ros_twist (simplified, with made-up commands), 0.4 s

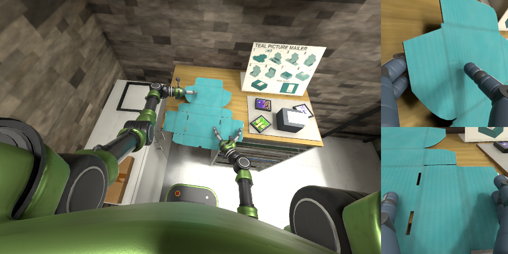R 506 -162 26, 97 -4 -23, -2 -100 7, 126, tips 0 -75 146, 12 74 147, -12 74 146. L 735 85 63, 55 -61 -57, -38 -79 48, 54, tips 0 36 145, 12 -36 147, -12 -35 146. Base. Camera 97 8 815, 45 6 -89, 13 -99 0

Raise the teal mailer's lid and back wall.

right_twist: {linear: {x: 0.000, y: -0.001, z: -0.019}, angular: {x: 0.00, y: 0.00, z: 0.00}}
right_gripper: {position: 0.126}
right_thumb: {thumb_x: 0.000, thumb_y: 0.002, thumb_z: 0.000}
right_index: {index_x: 0.000, index_y: 0.000, index_z: 0.000}
right_middle: {middle_x: 0.000, middle_y: 0.000, middle_z: 0.000}
left_twist: {linear: {x: -0.001, y: 0.000, z: 0.001}, angular: {x: 0.00, y: 0.00, z: 0.00}}
left_gripper: {position: 0.056}
left_thumb: {thumb_x: 0.000, thumb_y: 0.000, thumb_z: 0.000}
left_index: {index_x: 0.000, index_y: 0.000, index_z: 0.000}
left_middle: {middle_x: 0.000, middle_y: 0.000, middle_z: 0.000}
cmd_vel: {linear: {x: 0.000, y: 0.000}, angular: {z: 0.000}}
